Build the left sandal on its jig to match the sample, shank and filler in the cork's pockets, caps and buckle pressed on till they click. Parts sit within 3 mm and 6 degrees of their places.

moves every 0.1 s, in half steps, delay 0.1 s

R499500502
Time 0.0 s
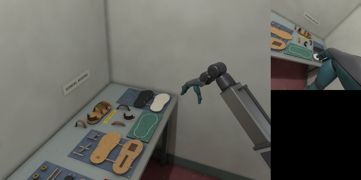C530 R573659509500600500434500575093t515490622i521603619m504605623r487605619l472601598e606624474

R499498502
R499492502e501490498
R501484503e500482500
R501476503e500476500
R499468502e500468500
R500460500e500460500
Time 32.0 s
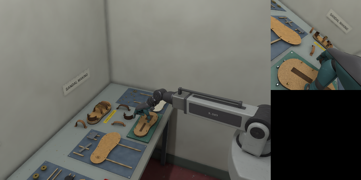C530 R502717533498600496410500544049t515501622i515593621m506536587r491531579l482532570e549663510

R397500444495510502500t500511488i500491491
R396500442494508504500t501510487i501491487
R396500442494508504500t501509490i501490487
R398500443494508504500t501509493i501490491
R398500443494508504500t501510495i501489496
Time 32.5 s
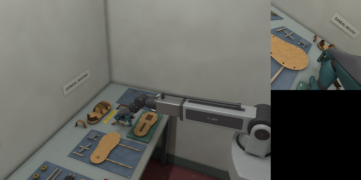C530 R473717517495600491414500551025t516517607i516578606m506536587r491531579l482532570e523664499

R398498443494510504500t501511497i501490499
R397498444494510504500t501511499i501490500
R397500444494508504500t500503500i500499500
R398500443494508504500t500502499i501497498m500500498r500499497l500500499
R398500443494510504500t500496499i501497499m501500500r500500499l500500501
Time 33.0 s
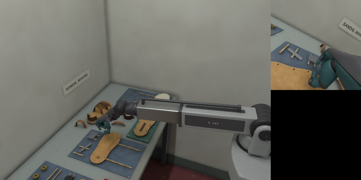C530 R446717503492599487419501558009t517528604i517568606m506536587r491531579l482532570e501664489

R401504446496510505500t500501500i500495500
R419524455496508505500t500503500i500497500m500500501
R440546467496506505500l500501501
R470552484497506503500t500504500
R493546497t501502499i501496499m500500499r500500499l500501500
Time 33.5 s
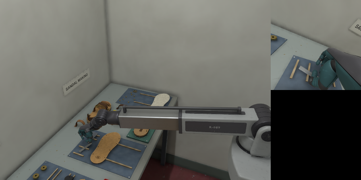C530 R423725490487598484424501565004t517531604i518564605m506536587r491531578l482532570e477672477

R501528503499502502500t500499500i500499500m500501500r500500499l500500501
Rt500499500
Rt500501501r499500500
Ri500501500r499500500
Rt500501500r500499500
Rr501500500
R501498503
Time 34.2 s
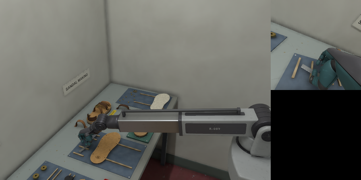C530 R423728490487598484424500565003t517532604i518563604m506537587r492531579l481532571e477676477

Rm500499500r500500499
hold
R501500503
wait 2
R503514499
R505526498498498499500
R504528500
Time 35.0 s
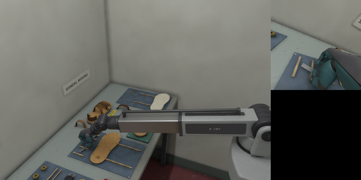C530 R424731490487598484424500565003t517532604i518563604m506536587r491531578l481532571e478677477

R501524503
R499516502
hold
hold
Rt500503500i500497500
Rt500505500i500496499
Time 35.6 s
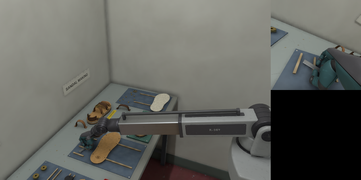C530 R424735490487598483424501565002t517532604i518563604m506536587r491531578l481532571e478681477

Ri500496499
Ri501496499
Ri501496499
Rt500498500i500499500
Rt500500499i500497499m500500498r500499497l501500498
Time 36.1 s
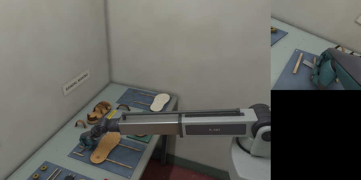C530 R424735490487598484424501565000t518536604i519559604m506536587r491531578l481532571e478681477

Rt500502498i500497498m500498496r500499496l502499496
Rt501504499i501496498m500498496r500499496
Rt500504499m500498496r500499496l502499496
Ri501495498m500498496r500499496l502499496
Rt500502499i501496498m500498496r500499496
